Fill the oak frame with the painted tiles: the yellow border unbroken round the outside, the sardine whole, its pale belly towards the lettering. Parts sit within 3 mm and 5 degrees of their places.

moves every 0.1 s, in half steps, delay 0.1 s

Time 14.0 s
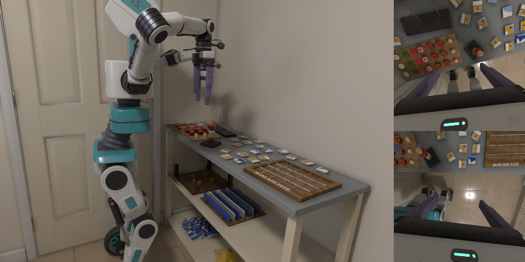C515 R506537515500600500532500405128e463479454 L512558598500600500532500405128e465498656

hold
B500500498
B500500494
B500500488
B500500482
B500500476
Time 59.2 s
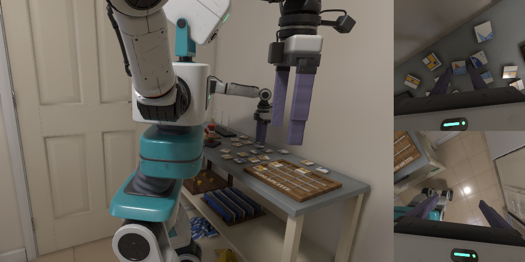C515 R539537366500600500488500401128e474479330 L592607571500600500509500400054e518533583

L500522500
L500514500500500500486
L500506500
hold
hold
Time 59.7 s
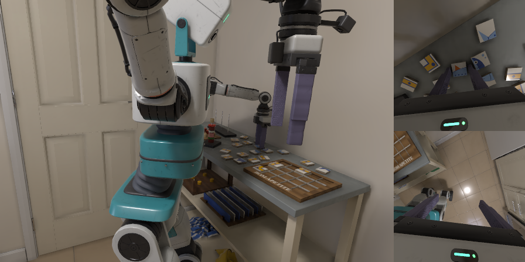C515 R539537366500600500488500401128e474479330 L592611571500600500509500400054e518534583

hold
hold
L500498500
L500486500500500500494
L500470498500504500500
L500460480500516500500
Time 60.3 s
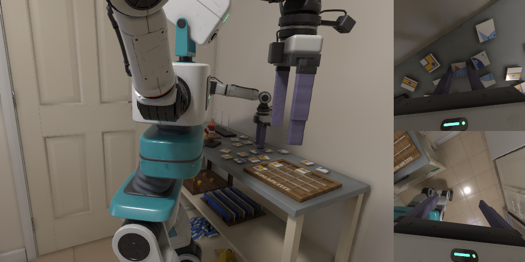C515 R539537366500600500488500401128e474479330 L592610571500600500509500400044e518533583

L499456456500534500500
L500470428500558502500e517494494
L500486405500576502500
L499496396500582500500
L499500394500584500500
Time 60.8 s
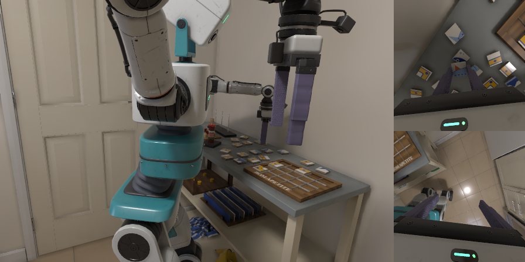C515 R539537366500600500488500401128e474479330 L592602556500600500467500406044e521532582

L499500394498584502500
L499500396498584502500
L499500396500584500500
L499500394500584498500
L499500396498582500500e555504454
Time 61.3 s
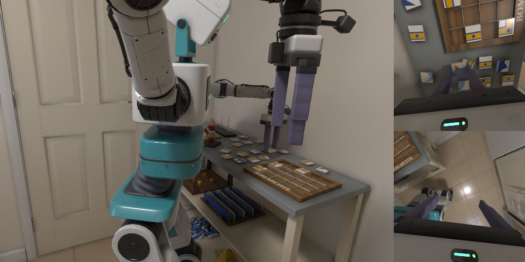C515 R539537366500600500488500401128e474479330 L592602523500600501405500468044e538537572

L499500396498582500500
L501500395498584500500
L499500396500584500500
L499500396500584498500
L499502398498582498500
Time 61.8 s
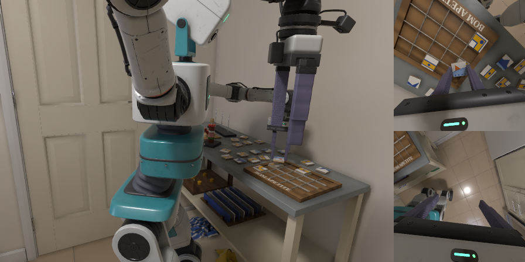C515 R539537366500600500488500401128e474479330 L592602497500600500408500540044e551539559

L499506412498572500500
L498510428500558500500
L501512452500538500500
L501512474498522498500
L499508490
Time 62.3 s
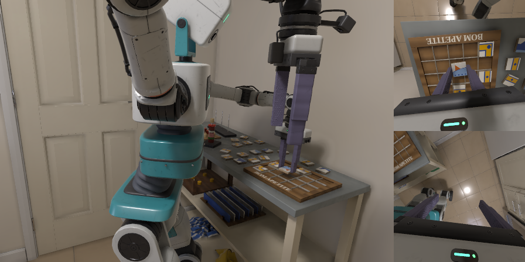C515 R539537366500600500488500401128e474479330 L592604474500600501448499585044e560541542

L500502498500502500500
L500500500
hold
hold
hold
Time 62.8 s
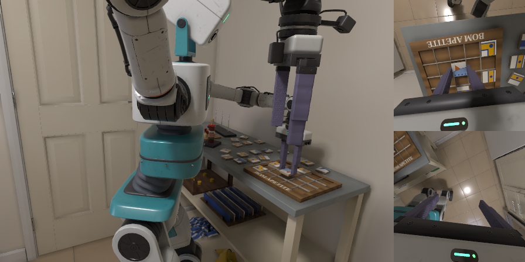C515 R539537366500600500488500401128e474479330 L592605473500600500452500588044e561541541

hold
L500500502
hold
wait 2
L498512498e500500500
L498522498e500502500
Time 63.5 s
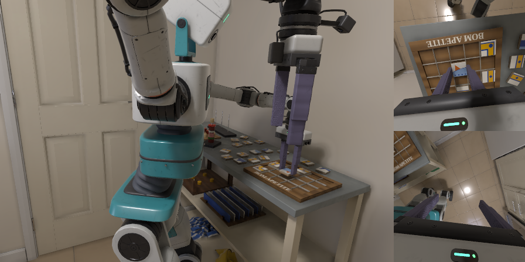C515 R539537366500600500488500401128e474479330 L592605473500600500452500587044e560541541

L500520500
L500514500500500500510
hold
hold
hold
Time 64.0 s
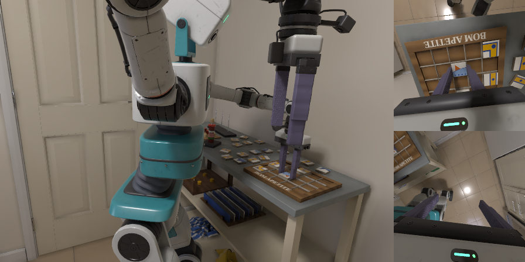C515 R539537366500600500488500401128e474479330 L592609473500600500452500587050e560542541

L500498500
L500486500
L498472504
L495466527500494500500
L488468556500486500500
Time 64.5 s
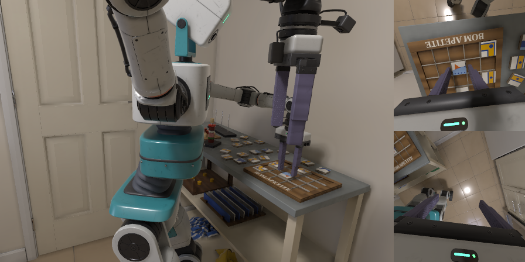C515 R539537366500600500488500401128e474479330 L591605474500600500451500587054e560541542

L481482586500478500500
L476496611500474500500
L473502622500472502500
L475500621500470502500
L474500619500470502500
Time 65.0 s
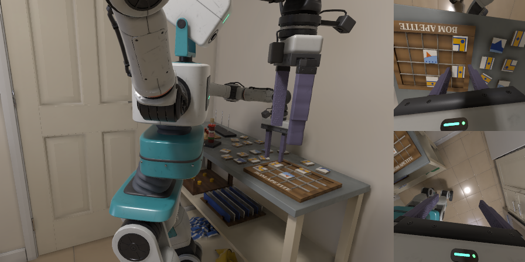C515 R539537366500600500488500401128e474479330 L585602502500600500432500574054e547538563

L472500620500472500500
L473500622502472500500
L473500622502470502500
L475500621500470502500
L475500621500472502500
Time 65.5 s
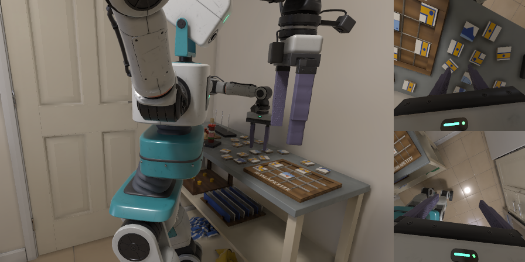C515 R539537366500600500488500401128e474479330 L577602536500600500414500551054e521533582

L475500621502472500500
L472500620502472500500
L473500622500470500500
L475500621500470500500
L475500621502472500500e452488505
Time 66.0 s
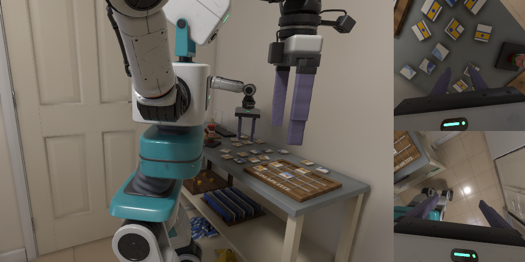C515 R539537366500600500488500401128e474479330 L569602570500600499403500525054e499524588

L474502617502472500500
L478514599500476500500
L482528578500482502500
L489526551502488500500
L495518529502494500500
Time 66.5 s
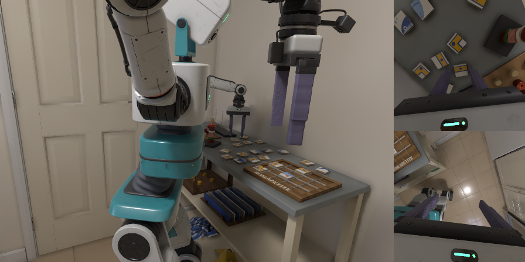C515 R539537366500600500488500401128e474479330 L563606597500600499400500503054e490522588

L497508512
L498502502502498500500
L500500500
hold
hold
hold
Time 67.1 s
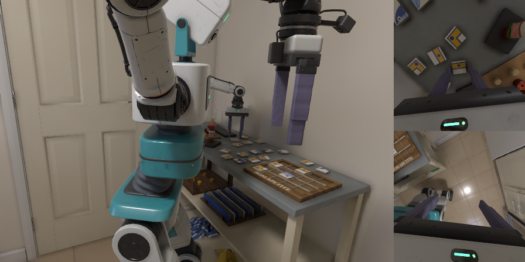C515 R539537366500600500488500401128e474479330 L562607599500600500400500501054e490522588

hold
L502500498
hold
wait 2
L500512500
L498522500
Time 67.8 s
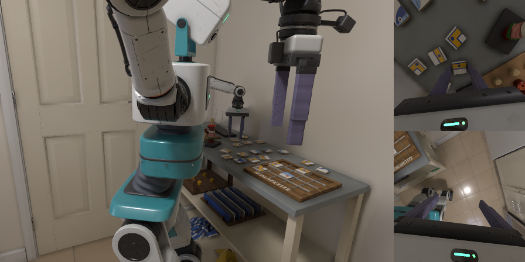C515 R539537366500600500488500401128e474479330 L563607599500600500400500501054e490522588

L498520500
L500514500500502500486
L500508500
hold
hold
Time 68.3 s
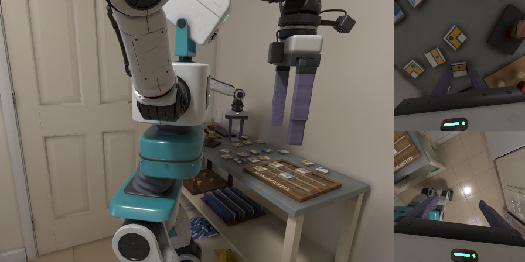C515 R539537366500600500488500401128e474479330 L563612599500600500400500501044e491522588

L500498500
L500486500500500500494
L502472496
L504460477500504500500
L505456455500510500500
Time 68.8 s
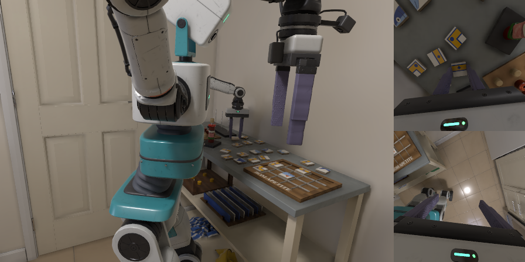C515 R539537366500600500488500401128e474479330 L563606597500600500400500503044e490521588

L510468425500518500500
L513486398498524500500
L514496386498526502500
L514500384498526502500
L516500384500526500500
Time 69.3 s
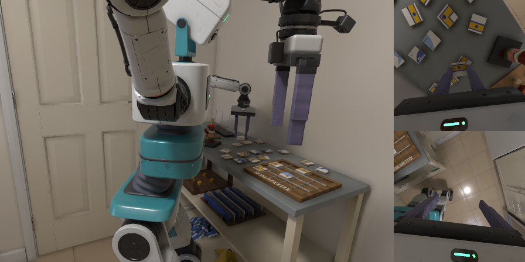C515 R539537366500600500488500401128e474479330 L566602573500600500402500522044e493522588

L516500384498526500500
L514500386498526500500
L514502386498526500500
L516500386500526500500
L514500386500526500500e585524471
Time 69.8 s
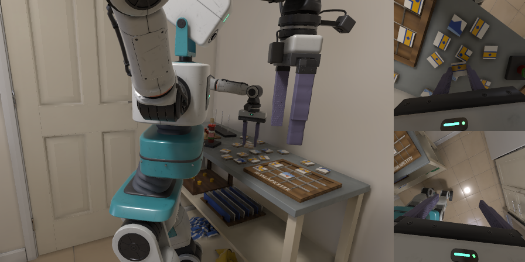C515 R539537366500600500488500401128e474479330 L571602541500600500411500546044e509528586

L514500386498526500500e587520463
L516498386498526500500e589524452
L514500386498526500500e590524442
L514500386498526500500e588518434
L516500386500526498500
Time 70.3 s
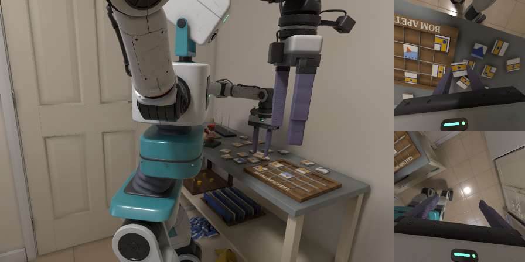C515 R539537366500600500488500401128e474479330 L576602505499600500427499569044e539536571

L516500384500526498500
L514500384498526500500
L514500388498526500500
L512506404498522498500
L510512423498518498500
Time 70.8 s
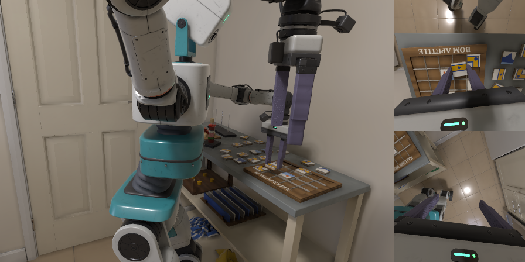C515 R539537366500600500488500401128e474479330 L580602477499600500445499583044e556540550

L507514449498512498500
L503512472500506500500
L501508488500502500500
hold
L500500502
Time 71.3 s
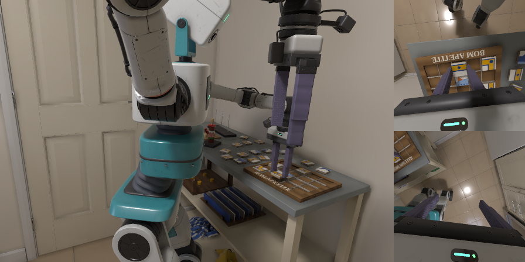C515 R539537366500600500488500401128e474479330 L581605467500600500452500587044e561542539

hold
hold
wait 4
L498510500
L498522500
L498522500
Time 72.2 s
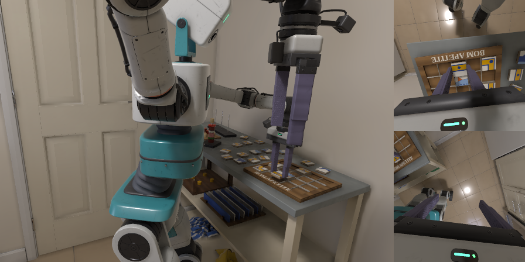C515 R539537366500600500488500401128e474479330 L581606467500600500451500587044e561543539

L500514500500502500510
hold
L500502500500500500500
hold
L500498500
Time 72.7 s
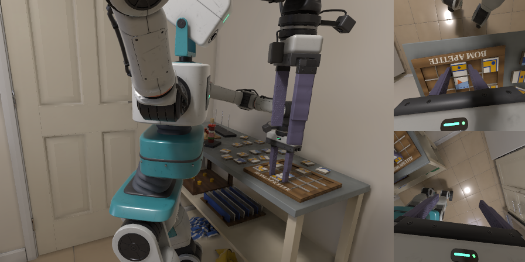C515 R539537366500600500488500401128e474479330 L581609467500600500452500588054e561544539

L500486500
L498472504
L488466521
L477468545500502500500
L462482574500504500500e466482576
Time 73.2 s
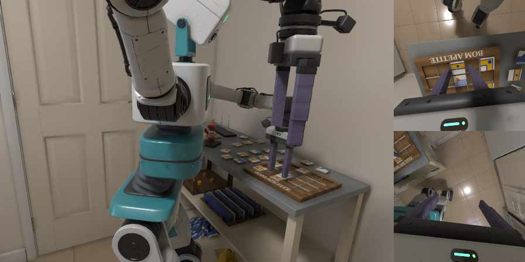C515 R539537366500600500488500401128e474479330 L579603470500600500452500588054e559541545

L448496596500506500500
L443500603500506502500
L443500603500506502500
L443500605500506502500
L446504602502506502500
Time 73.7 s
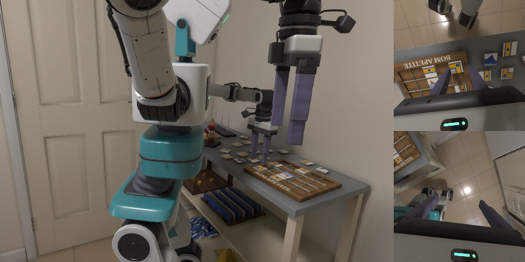C515 R539537366500600500488500401128e474479330 L566602494501600499456501590054e544538566

L455516585502504502500
L465528566500504502500
L476526543
L486516524
L493508511502500500500
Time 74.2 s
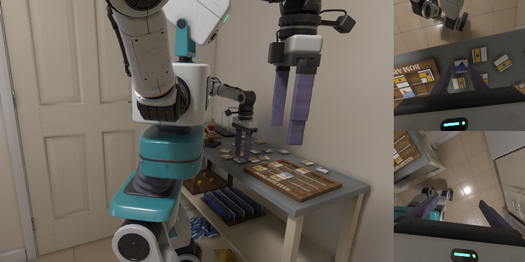C515 R539537366500600500488500401128e474479330 L554606515500600499460501592054e520534582

hold
hold
hold
L502510500
L502522500
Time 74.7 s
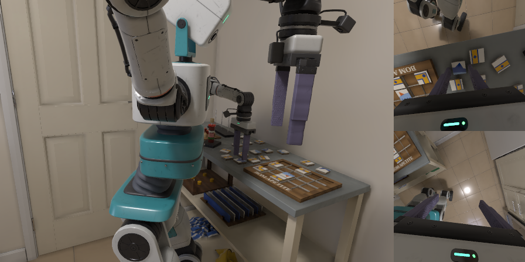C515 R539537366500600500488500401128e474479330 L553607516500600500460500592054e519533583

L502522500
L500514498500500500486
L500508500
L500502500
hold
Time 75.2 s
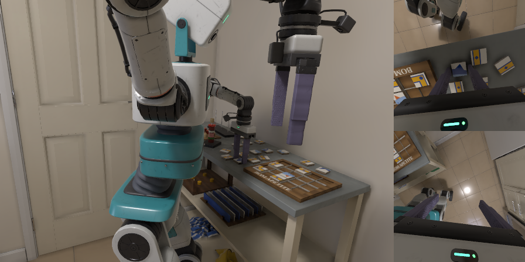C515 R539537366500600500488500401128e474479330 L554612516500600500460500592054e520535582

hold
hold
L500498500
L500486500500500500494
L502470498500496500500
L511456491500478500500
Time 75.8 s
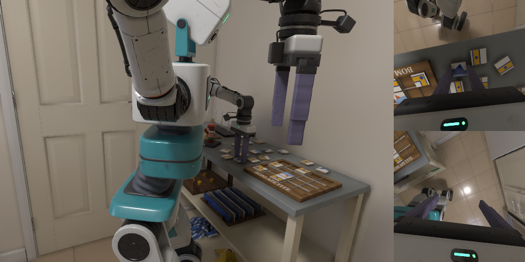C515 R539537366500600500488500401128e474479330 L554609516500600500460500591044e520534583

L522452484500458500500
L535470474500436500500
L543492467500418500500e551508472
L546500463500412500500e553506470
L546500463500412500500
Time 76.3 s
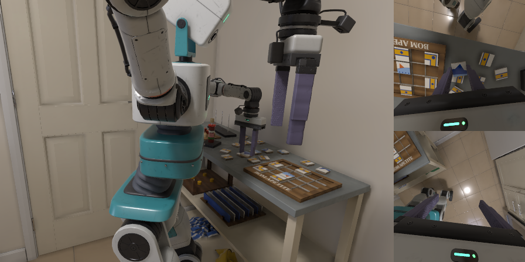C515 R539537366500600500488500401128e474479330 L561602511500600500422500563044e528535578

L545500465500412500500
L547500465500412498500
L547500465500412498500
L547500465500412498500
L546500463500412498500
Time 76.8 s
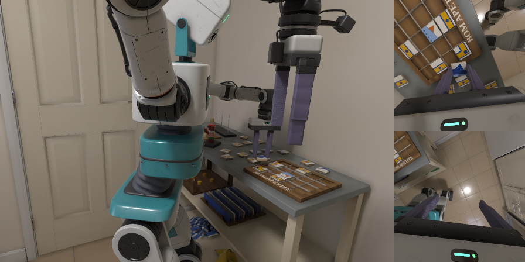C515 R539537366500600500488500401128e474479330 L574602501500600500402500482044e542538568

L546500463500412500500
L545500465500412500500e532502462
L545500465500412498500
L547498465500412498500
L547500465500410498500
